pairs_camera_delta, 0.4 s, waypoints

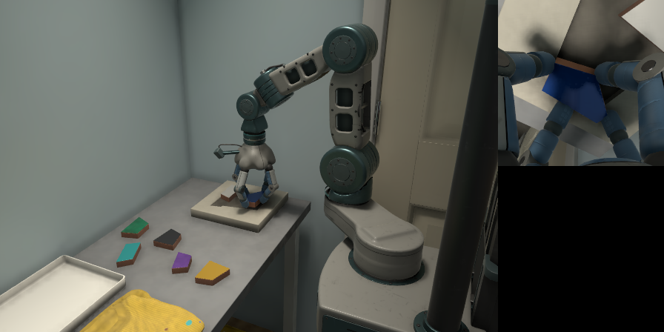R 18 83 1173, 2 92 38, 60 -32 74, 72, tips 0 -46 157, 32 0 157, 0 45 157, -25 0 156. Camera 579, -2 -92 -38

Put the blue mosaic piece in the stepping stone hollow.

position x=+0 y=+1 z=+3 rotation rx=+0.0 ry=-0.1 rz=+0.0 grip=-15 thumb thumb_x=+0 thumb_y=+10 thumb_z=-2 index index_x=-12 index_y=-2 index_z=-4 middle middle_x=-1 middle_y=-14 middle_z=-3 ring ring_x=+6 ring_y=-2 ring_z=-2
